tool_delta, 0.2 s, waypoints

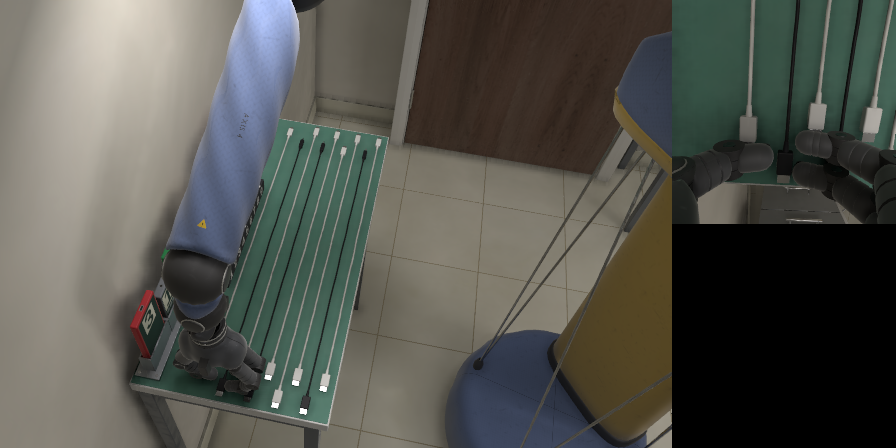R -158 1081 474, 3 100 1, 98 -2 -18, 17, tips 0 -21 159, 15 19 160, -15 19 160. Base. Camera 1889, 3 79 61, 100 -4 0

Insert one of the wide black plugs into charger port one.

R500501508500500500501t500500500i500500500m500500500 B500500500
